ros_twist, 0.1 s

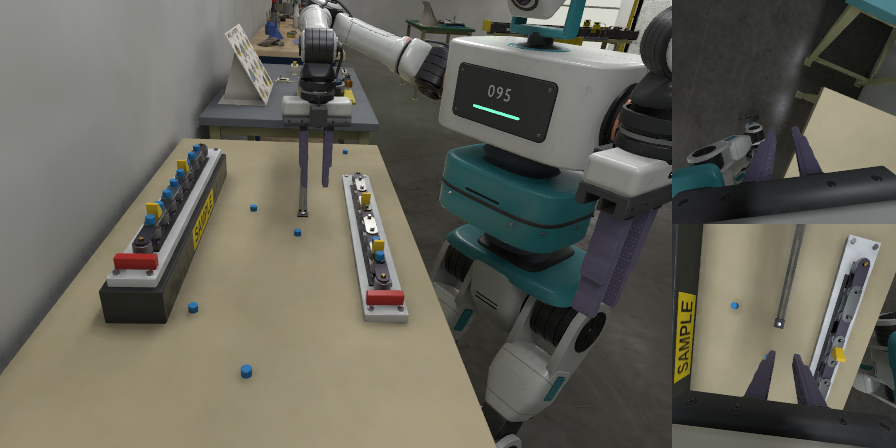R 359 -243 106, 0 1 -100, -90 43 0, 31. L 354 340 186, 0 0 -100, 100 0 0, 29. Base. Camera 832 528 479, -50 -73 -46, -84 54 5

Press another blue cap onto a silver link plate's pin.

right_twist: {linear: {x: 0.029, y: -0.290, z: 0.010}, angular: {x: -0.02, y: 0.01, z: 0.12}}
right_gripper: {position: 0.031}
left_twist: {linear: {x: 0.000, y: 0.000, z: 0.000}, angular: {x: 0.00, y: 0.00, z: 0.00}}
left_gripper: {position: 0.029}
cmd_vel: {linear: {x: 0.000, y: 0.000}, angular: {z: 0.00}}
